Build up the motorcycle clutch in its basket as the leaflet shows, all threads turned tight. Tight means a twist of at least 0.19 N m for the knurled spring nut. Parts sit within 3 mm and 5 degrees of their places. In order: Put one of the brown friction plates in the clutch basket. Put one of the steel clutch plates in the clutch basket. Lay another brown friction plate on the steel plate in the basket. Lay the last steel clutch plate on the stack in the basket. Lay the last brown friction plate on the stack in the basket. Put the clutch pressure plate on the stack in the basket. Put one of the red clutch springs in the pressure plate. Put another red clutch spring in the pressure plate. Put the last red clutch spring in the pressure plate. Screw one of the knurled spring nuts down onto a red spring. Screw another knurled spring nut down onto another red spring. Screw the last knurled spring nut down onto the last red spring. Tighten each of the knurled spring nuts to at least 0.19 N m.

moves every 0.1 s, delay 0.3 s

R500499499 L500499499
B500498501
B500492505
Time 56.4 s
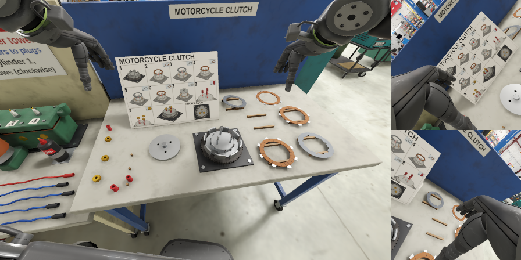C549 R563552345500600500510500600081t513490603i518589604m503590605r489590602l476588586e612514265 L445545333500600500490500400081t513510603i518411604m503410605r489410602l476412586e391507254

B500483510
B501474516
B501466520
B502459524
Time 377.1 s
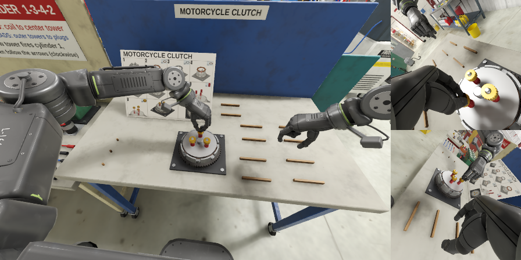C548 R575590317500600500410500543026t513512605i512566605m505537562r492534555l482533550e631547244 L507600341500600500403500524002t516468604i519452605m505455604r491465548l482465543e423545311

Lr500500502l500500501
Li500499500l500500501
Lr500500502
Li500501500l500500501
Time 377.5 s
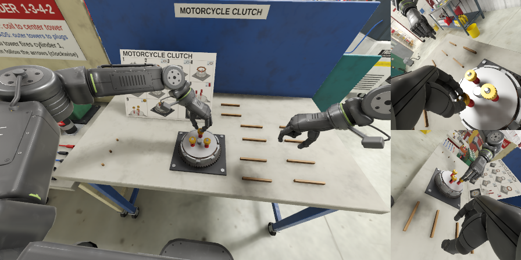C549 R575589316500600500410500543026t513512605i512566605m505537562r492534555l482533550e631547243 L507599341500600500403500525012t512473604i520448605m505449605r491466553l482466548e423544310

Lr500500501
hold
L500500498
Ll501500501
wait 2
L499496499500494500500t500497500i500503500m500502500l500501500
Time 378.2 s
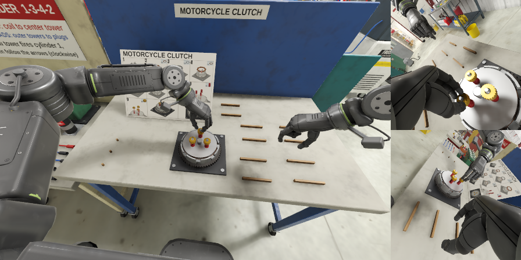C549 R575590316500600500410500543026t513512605i512566605m505537562r492534555l482533550e631547243 L507600340500600501403500525012t512473604i520449606m505449605r492466555l482466549e423544310

L500492497500487500500t501497499i499502499m500501499
L502493493500482500500t502487496i499507498m500506498r500500498l500500499
L504496487500480500500t500497500i500502500m500503500r501500500l500500501
L505499484500480500500t501492498i499504499m500504499r500500499l500500499e497477494
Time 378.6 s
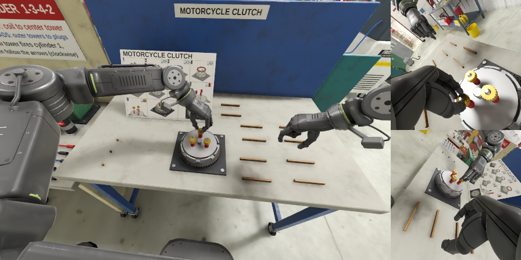C549 R575590316500600500410500543026t513512605i512566605m505537562r492534555l482533550e631547243 L507599340500600501402500521010t512472604i520450606m505449605r492466555l482467550e422543310

L506499483500480500500t502485494i498508497m500507497r500500498l500500498e500474494
L507499482500480500500t500503501i500499500m500499501r500500501l501500500e505471494
L507499482500479499500t500504501i501499500m500499501r500500499l500500499e510469494
L506500483500480499500t499507503i501498501m500497502r500500502l500500502
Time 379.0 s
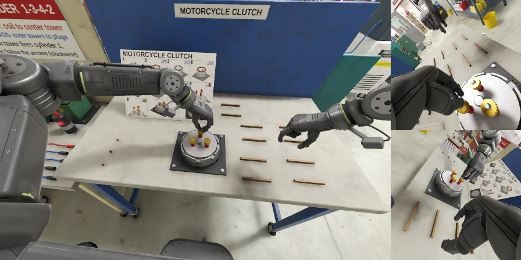C549 R575590316500600500410500543026t513512605i512566605m505537562r492534555l482533550e631547243 L509598336499600500400499496000t513464603i519454604m505454604r492466555l482467549e420535308

L505501484500481499500t500499500i501500500m500501500r500500501l500500501e514471494
L503504488500483500500t501491497i499503499m500504498r500499499l500500499e510485498
L501507493500487500500t500501500i500500501m500499500r500500501l500500501
L500508498500492500500i500499501m500498501l500500501
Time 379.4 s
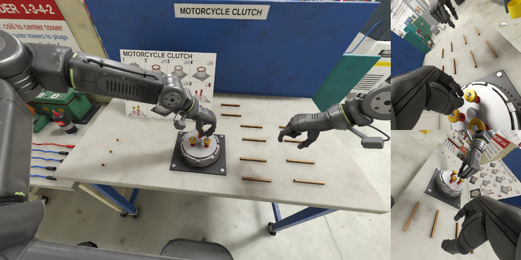C549 R575590316500600500410500543026t513512605i512566605m505537562r492534555l482533550e631547243 L512598331499600501404500471001t513467604i520453605m505453605r492466555l482467549e424523305

L499508499
L499509499
L498511499t500502501
L498514499
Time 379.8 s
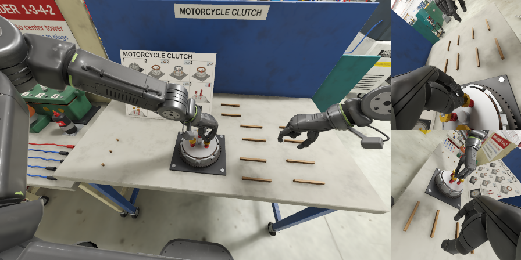C549 R575590316500600500410500543026t513512605i512566605m505537562r492534555l482533550e631547243 L512600328499600501410500457001t513467604i520453605m505453605r492466556l482467550e426523306

L498517499499501500500
L498518500499507501500i501498500e498514505
L498518500499514501500e496520506
L498519500499518501500i501498501e495524507
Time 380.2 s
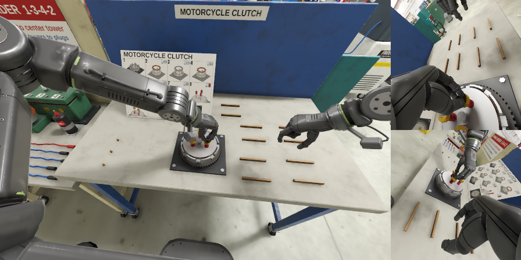C548 R575590317500600501410500543026t513512605i512566605m505537562r492534555l482533550e631547244 L513601329500600501410501457002t512468604i519454605m505453605r492466556l482467550e426523307

L500501502500496500500t500504502i501497501m500498501e502496499
L500501501500497500500t500505502e501497499
L500501501t500506502
R499499499 Lt499505501
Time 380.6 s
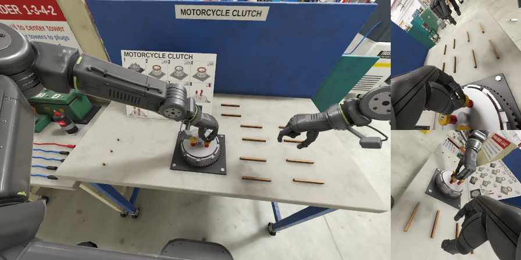C548 R575590317500600501410500543026t513512605i512566605m505537562r492534555l482533550e632547244 L513601329500600501404500470001t513467604i520453605m505453605r492466556l482467550e425526308

Li500501500
L498501499
L499500499t498504501
L498498499500498500500t499501500i499502500m500502500
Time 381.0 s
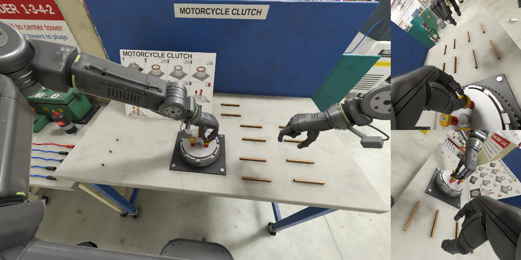C548 R574590317500600500410500543026t513512605i512566605m505537562r492534555l482533550e631547243 L513600329500600501406500467005t514469605i520451605m505451606r492466556l482467550e425525306

L497494499499495500500t500497499m500502500
L496492499499492499500
L497498499499492499500
L498504498500494500500
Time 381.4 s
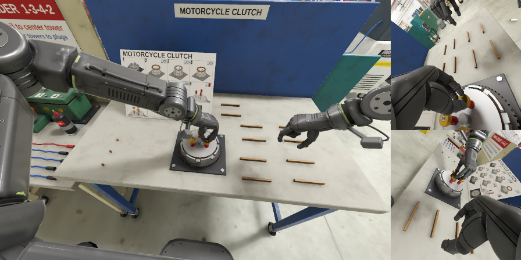C549 R574590316500600500410500543026t513512605i512566605m505537562r492534555l482533550e631547243 L513600329500600501406500466007t512472605i520452606m505452606r492466556l482467550e424524306

L499508498500496500500
L499507499
L499507500m500499500
L498508499i501499500
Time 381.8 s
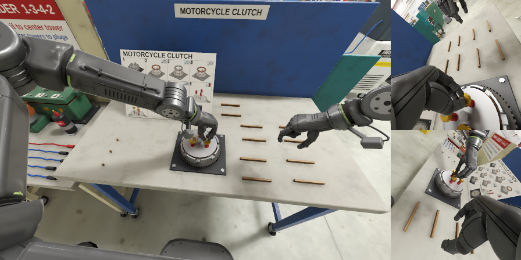C549 R575590316500600500410500543026t513512605i512566605m505537562r492534555l482533550e631547243 L512599328500600500410500457003t513469604i520453605m505453606r492466556l482467550e424524306

L498510499
L497511499
L497513499
L497514499499504501500t500499500i501497501m501497501
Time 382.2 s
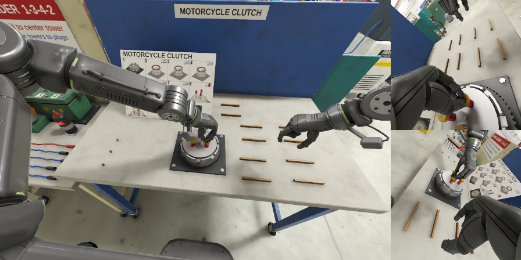C548 R574590317500600501410500543026t513512605i512566605m505537562r492534555l482533550e631547244 L513600329501600501410501456002t513469604i519454605m505454605r492466556l482467550e424525306

L497514499499511501500e499514505
L497515499499518502500t500498500i501496502m501496502e496519506
L497515499499522502500t500497499i501497501m500498501r500500499
L497516499499524501500t499492498i500500501m500501500r500500498l500500498
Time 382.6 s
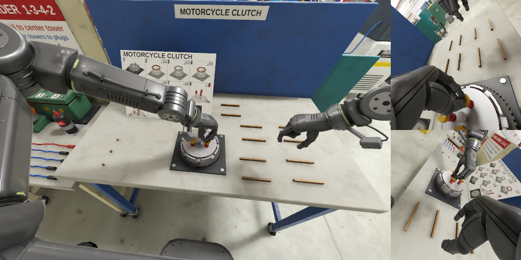C548 R574590317500600501410499543026t513512605i512566605m505537562r492534555l482533550e631547244 L513601329502600501409502459002t513470605i519455604m505455604r492466556l482467550e424526307

L497516499499524501500t499491497i500501500m500502500r500500497l501500498
L497516499500524501500t498489497m500502500
L497516499500524501500t498490497r500500497l501500498
L497516499500524501500t497491497
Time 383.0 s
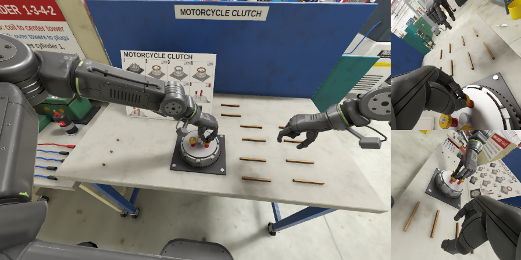C548 R575590317500600501410500543026t513512605i512566605m505537562r492534555l482533550e631547244 L513601330501600500401501484003t516470605i519454604m505455604r492466555l482467549e421534309

L497516499499525501500t496492497m500499500r500500498l500500498
L497516499500522501500t495493497i500501500r500500498l500500498
L497516499500514501500t495493498
Lt494491497m499500500l500499498
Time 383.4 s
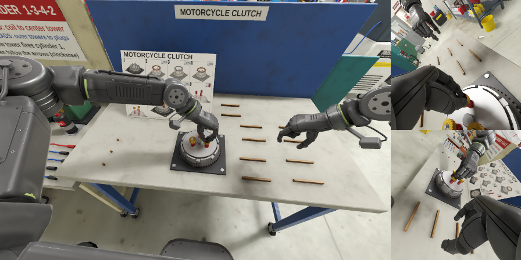C548 R575590317500600501410500543026t513512605i512566605m505537562r492534555l482533550e631547244 L513601330501600500401501512002t518469605i519454604m505457604r492467552l483467547e422543311

Lt495486496i500504500m500502499r500499499
Lt495484494i500505499m500503498r500499498
Ll500499499
L496514499t495485494i500504499m500502499l500499499
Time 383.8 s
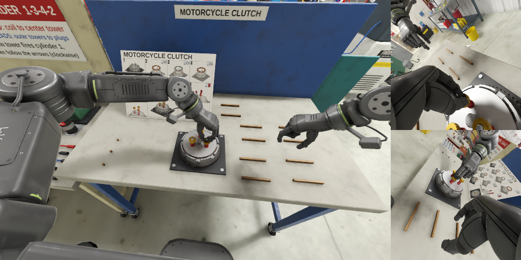C548 R575590317500600501410499543026t513512605i512566605m505537562r492534555l482533550e631547244 L513601330501600500404501527002t520470604i518454604m505456603r492466550l482466545e423545312

L496509499t495486495r499499499l500499499e500501500
L496504499m500500501e501497500
L497499499l500500499
L497495499500499501500i500504499m500499501r500499499
L498492498500494500500t495490496i500504499
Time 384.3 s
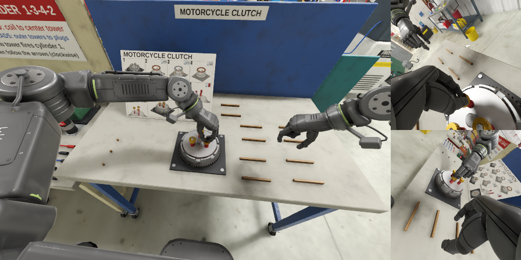C548 R574590317500600500410500543026t513512605i512566605m505537562r492534555l482533550e631547244 L512601329501600500404501527000t519469604i518453604m505459602r492465548l482465543e423544311

L497491498501488500500t497498500i500502500m500498501r500499499
L493494499501484500500t497507502i501500501m500495502r500502506l501502505
L488497499500482500500r500502506
L485499500500481500500e485485490
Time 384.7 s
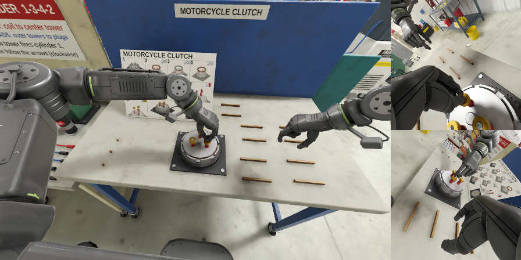C549 R575590316500600500410500543026t513512605i512566605m505537562r492534555l482533550e631547243 L512598329500600500402500520000t515462602i519453605m505458603r492464547l482465543e422541309

L483499500500481500500r500500502l500500502e486484489
L484499500500481500500r500500502e487483489
L484500500500481500500l500500501e488484489
L484500500500482500500r500500502l500500501e489484489
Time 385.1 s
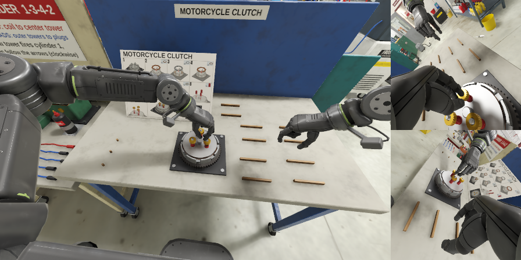C549 R575590316500600500410500543026t513512605i512566605m505537562r492534555l482533550e631547243 L507598329500600500400500497002t512468604i520453605m505453605r492466553l482467548e416536306

L484500500500482500500l500500502e492485490
L487501500500483500500e494487492
L490503500500485500500
L494505500500488500500
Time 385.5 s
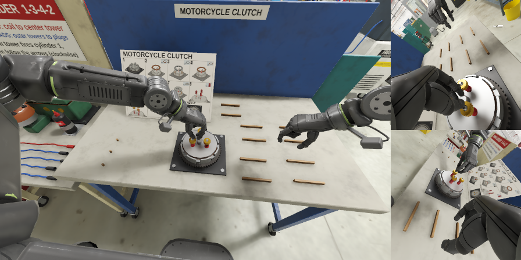C549 R575590316500600500410500543026t513512605i512566605m505537562r492534555l482533550e631547243 L502598329500600500404500473003t512469604i520453605m505453605r492466555l482467549e412530302

L498507499500492500500e500503501
L499507499500495500500e498508502
L499507499e499510503
L499506499e500508503
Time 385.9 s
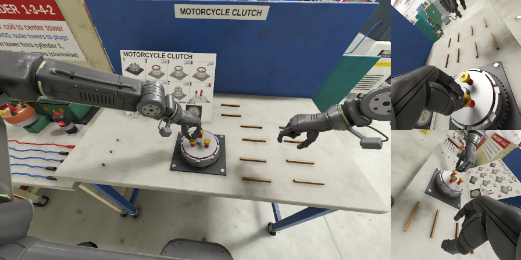C549 R575590316500600500410500543026t513512605i512566605m505537562r492534555l482533550e631547243 L499600330500600500409500458003t512469604i520453605m505453605r492466555l482467550e411528300

L499508499i500499500
L498510499
L497511499m500499501
L497513499t501500500i500497501
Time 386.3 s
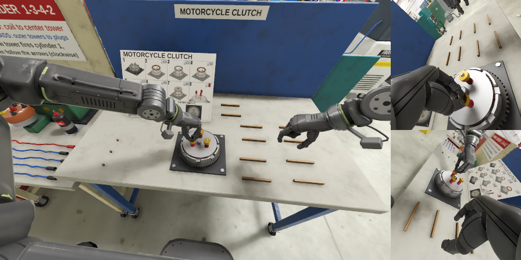C548 R574590317500600500410500543026t513512605i512566605m505537562r492534555l482533550e631547243 L500601330501600500410501456002t512469604i520455605m505454605r492466555l482467550e411530301

L497514499500503501500t501495499i500499501m501500500l500500499
L497514499499511501500t502491497i500501500m500502499r500500498l500500498
L496515499499518502500t502488496i500502500m500503499l501500498
L496515500499522502500r500500497l501500498
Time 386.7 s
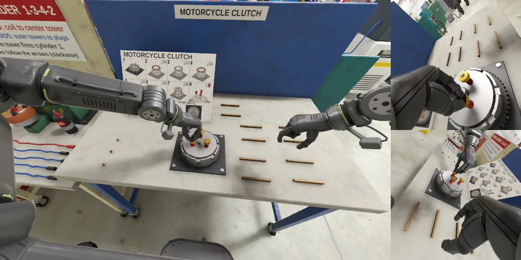C548 R574590317500600501410499543026t513512605i512566605m505537562r492534555l482533550e631547244 L500601331502600501410502457002t512470604i519455604m505455604r492466555l482467550e411531302

L496516499499524501500l501499498
L496516499499524501500t500489496r500500498
L496516499499524501500
L497516499500524501500t498490497m500499500r500500498l500500498
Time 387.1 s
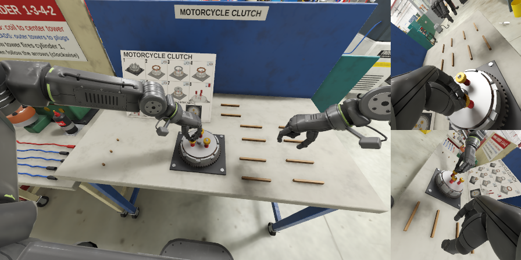C548 R574590317500600501410499543026t513512605i512566605m505537562r492534555l482533550e631547244 L500601331501600501402501480002t515470604i519455604m505457603r492466553l482467547e410535303

L497516499500525501500r500500498
L497516499500525501500r500500498l500500498
L497516499500522501500t496489496m500501500r500500498l500500498e510516508
L497516499500514501500e509508506
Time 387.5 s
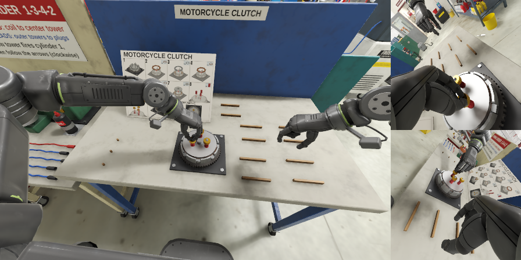C548 R574590317500600501410499543026t513512605i512566605m505537562r492534555l482533550e631547244 L500601331501600500400501509002t518470604i519455604m505457603r492466550l482466545e411542305

Le504506503
Lr500499499l500499499
hold
hold
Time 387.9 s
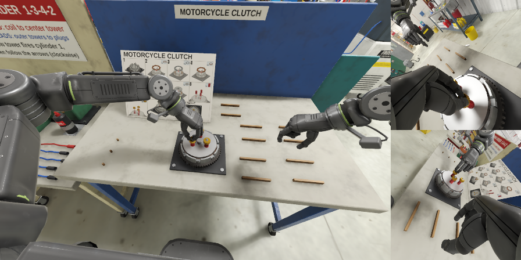C548 R574590317500600501410499543026t513512605i512566605m505537562r492534555l482533550e631547244 L500601331501600500404501527002t520471604i519455604m505457603r492466549l482466544e413544307

L496511499
L496506499r499499499
L496501499
L496496499500500501500
L497493499500495500500
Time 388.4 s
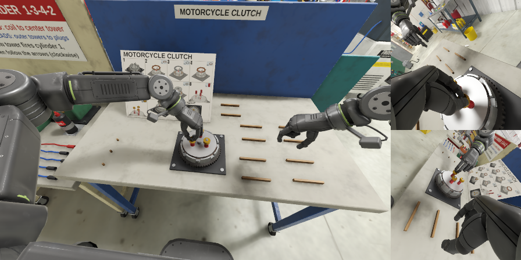C548 R574590317500600500410500543026t513512605i512566605m505537562r492534555l482533550e631547244 L500601331501600500404501527001t519470604i519455604m505457603r492465548l482465543e413544306

L499491499500490500500t498498500i499501500m500499501r500499500
L503493502500485500500t499502501m500498501l500500501
L506496506500483500500t499506503i500498501m500496502r500502507l501502506e502487499
L508498510500481500500t499505502i501499500
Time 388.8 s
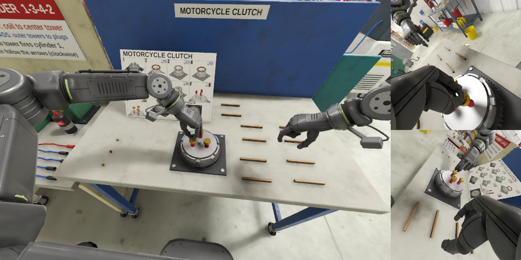C549 R575590316500600500410500543026t513512605i512566605m505537562r492534555l482533550e631547243 L499599330500600500402500522000t514463602i520455605m505457603r491464547l482465543e412542305

L508499511500481500500
L508500511501481500500r500500503l500500503
L508500511501481500500
L508500511501481500500
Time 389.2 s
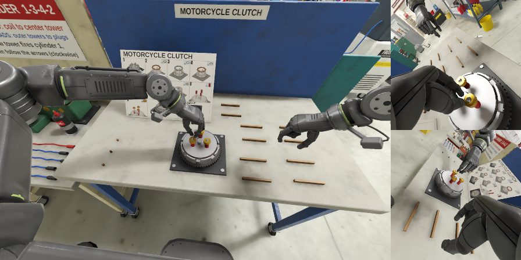C549 R575590316500600500410500543026t513512605i512566605m505537562r492534555l482533550e631547243 L502598333500600499400500499002t513468604i520453605m505453605r491466554l482467549e413538305

L508500511500481500500e514482502
L507500510500483500500e515482502
L506502508500485500500e514483501
L503505504501487500500
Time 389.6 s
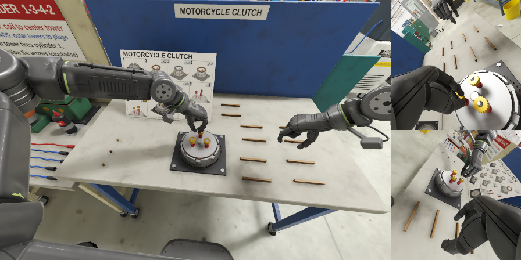C549 R575590316500600500410500543026t513512605i512566605m505537562r492534555l482533550e631547243 L505598338500600499403500475002t513468604i520453605m505453605r491466555l482467550e417532305

L501506501501490500500
L499506499
L499507499
L499507499500499500500
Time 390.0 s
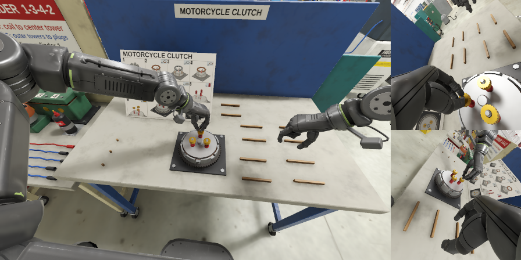C549 R574590316500600500410500543026t513512605i512566605m505537562r492534555l482533550e631547243 L507599340500600500409500459002t513468604i520453605m505453605r491466555l482467550e422526305

L499507499
L498509499i500499501
L498511499i500498501m501498501
L497512499
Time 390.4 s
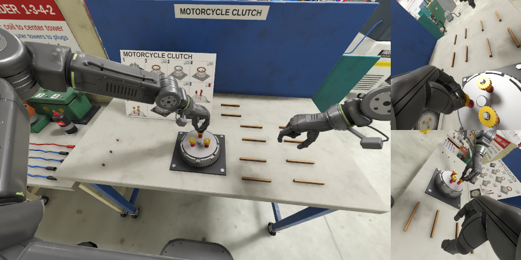C548 R575590317500600500410500543026t513512605i512566605m505537562r492534555l482533550e631547243 L507601341500600500410500457001t513468605i520454605m505454605r491466555l482467550e422526306

L497514499499502501500i500496502e498513504
L497514499499508501500m501497502e494523505
L496515499499516501500m500496502
L496516500499521501500i501494502
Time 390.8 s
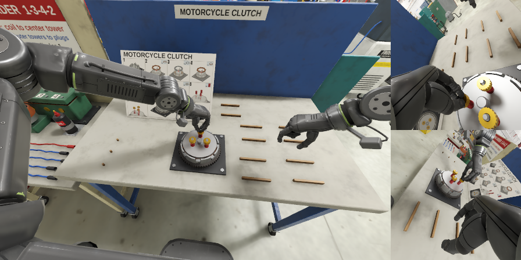C548 R574590317500600501410499543026t513512605i512566605m505537562r492534555l482533550e631547244 L507601341501600501410501457002t512469605i519455604m505455604r491466555l482467550e422527307

L496516500499523501500t500498499m500495502
L496516500499524501500t499497499i502494502
L496516499499523501500i502494502
L496516499500516501500t497496499i502494502m501495502
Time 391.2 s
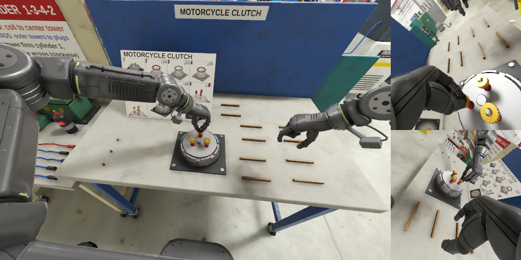C548 R575590317500600501410499543026t513512605i512566605m505537562r492534555l482533550e631547244 L508601342501600500403501478003t514470605i519455605m505454605r491466555l482467550e419537309

Lt496496499
Li503494503
L497516498499502502500t495495499m500495503
hold
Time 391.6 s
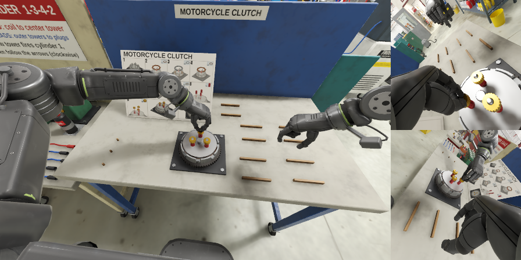C548 R575590317500600501410500543026t513512605i512566605m505537562r492534555l482533550e631547244 L507600342502600501400502497004t515470605i519454605m505453605r491466555l482467550e419542310

Li503493502m500496502
L496517498499502502500t499495498i504492502
L496517498499509502500
L496517498499511502500t500495498i504491502
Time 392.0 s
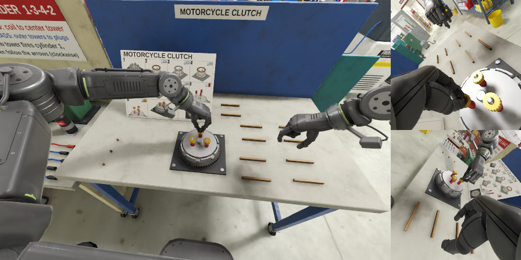C548 R575590317500600501410499543026t513512605i512566605m505537562r492534555l482533550e631547244 L508600342502600500400502498003t511470605i519455605m505453605r491466555l482467550e419543310

Lm500496502
hold
Lt501495499
Li503491502
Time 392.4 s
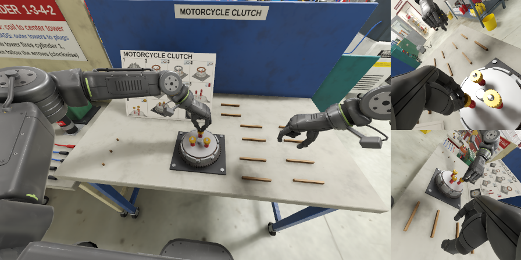C548 R575590317500600500410500543026t513512605i512566605m505537562r492534555l482533550e631547244 L507600342502600500400502507003t511469604i520454605m505453605r491466555l482467550e420545310

L499500500500500500500
Lt502495498
Lm500497502
L500501499t502497499
Lt501501501i500499501
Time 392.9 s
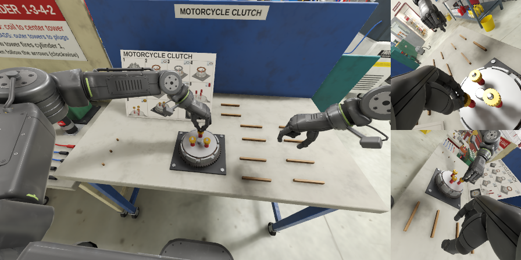C548 R575590317500600500410500543026t513512605i512566605m505537562r492534555l482533550e631547243 L507600342502600500400502507004t512467604i521450606m505451606r491466555l482467550e420545309

L500506497500502501500t501502501i498506499m500499501
L499514495500506502500t501502501i497507498
L498518495500512502500t501502500i498506498
L498518495499517502500t501502501i499504499
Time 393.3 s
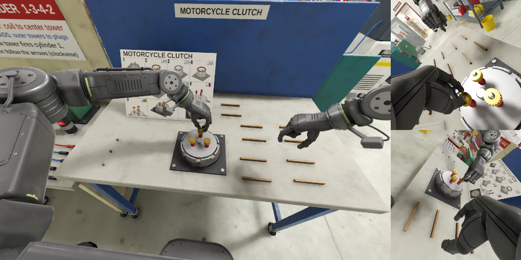C548 R575590316500600500410500543026t513512605i512566605m505537562r492534555l482533550e631547243 L508600342502600500400502507004t512466604i522447607m505452606r491466555l482467550e420545309

L498518496499517502500t502503501i499504499
L498518497498511501500t502500500m501500500
Lt502495499i499505498m500502499r500500498l500500498
hold
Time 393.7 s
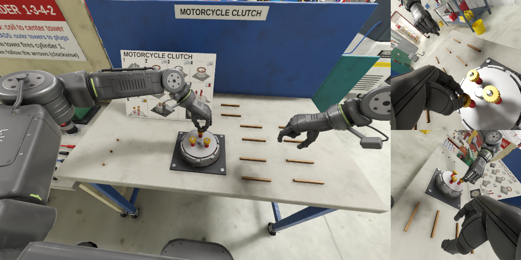C548 R575590317500600501410499543026t513512605i512566605m505537562r492534555l482533550e631547244 L508601342500600501403500523002t511467603i520450606m505454605r491466555l482467550e423547312

Lr500500497
Ll501500498
L498515497t501498500i500503500r500500499l500500499
L498511497499499501500t500501500i500501500r500500501l500500501e500499500
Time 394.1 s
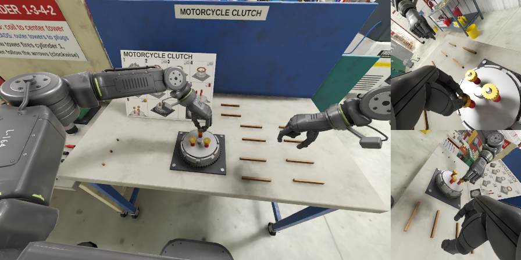C548 R575590317500600501410500543026t513512605i512566605m505537562r492534555l482533550e631547244 L508601342500600501404500527001t511467603i519450606m505456604r491466553l482467548e424548312

L497506497i500499500m500499500e498498499
L497501497t500502500i500498500m500497500e498497499
L497499498500500500500t500503500i500497500
hold
Lt501502500
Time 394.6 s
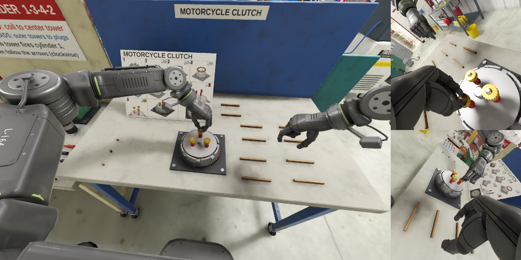C548 R574590317500600500410500543026t513512605i512566605m505537562r492534555l482533550e631547243 L507600341500600500403500525002t510467603i519450605m505455604r491466553l482467549e423546311

L499499498t501500500
Lm500497500r500500501
Lt501501501i501501500m500496501
L499500499500498500500t501499502i501505500m500500502r500500502l501500501
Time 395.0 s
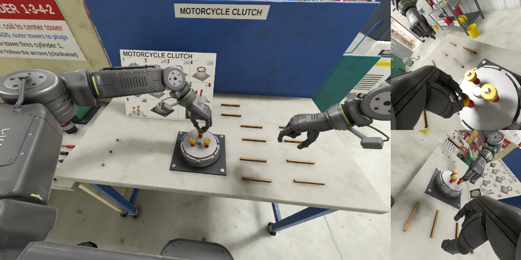C549 R575590316500600500410500543026t513512605i512566605m505537562r492534555l482533550e631547243 L507600340500600500403500525007t511470603i519447605m505453604r491466553l482467549e423546311

R499500499 L499499498500495500500m500502501
L499499498500493500500t501498500i500502500m500501500
L499500499500492500500t502493497i499504498m500504498r500500499l500500499
L499500499500491499500t501500500i500502500m500501500r500500501l500500501
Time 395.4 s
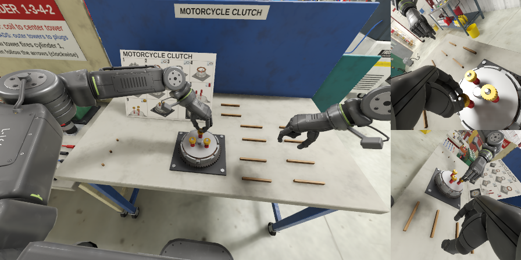C549 R574590316500600500410500543026t513512605i512566605m505537562r492534555l482533550e631547243 L507600340500600500403500524007t512470604i520450606m505450605r492466555l482467549e422546310

L499500499500491499500r500500501l500500501
L499500498500491500500r500500501l500500501
L499500499500491500500
L499500499500491500500
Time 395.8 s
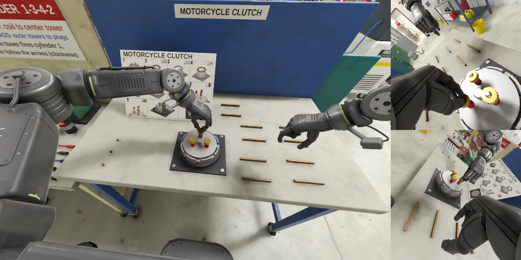C549 R575590316500600500410500543026t513512605i512566605m505537562r492534555l482533550e631547243 L507600340500600500401500513001t513467604i519453605m505453605r492466555l482467550e421545309

L499500499500491500500
L499500499500490500500
L499500499500490500500i500499500e499491498
L499500499501491500500
